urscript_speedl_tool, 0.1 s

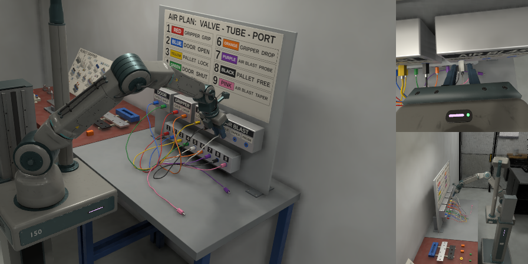R 141 614 1414, 39 85 35, 68 -1 -73, 26. Base. Camera 1686, 3 40 92, 100 -8 0

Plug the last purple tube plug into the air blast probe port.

speedl(in_tool([-0.007, 0.002, -0.038, 0.01, -0.04, 0.01]), a=5)
rq_move(196)
set_base([-0.001, 0.000, -0.01])
